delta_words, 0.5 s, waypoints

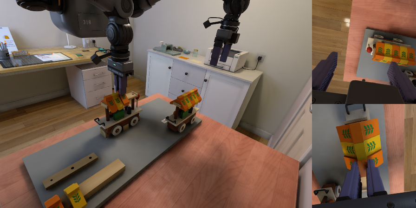R -114 281 563, 0 100 0, -75 0 67, 15. L 287 155 673, 0 100 0, -67 0 -74, 94. Base. Camera 486, 5 51 86, 100 -9 0

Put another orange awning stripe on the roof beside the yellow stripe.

R left 2 down 18 away 1 tipaway 0 close 15 L right 0 B500500500
